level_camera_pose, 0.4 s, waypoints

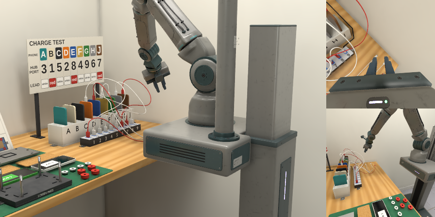R -10 295 1923, 22 79 58, 90 -39 18, 21. Base. Camera 503, 0 20 98, 100 0 0
R498574731522579558590461518021 B500500500

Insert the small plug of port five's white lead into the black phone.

R513591737526584548596484475021
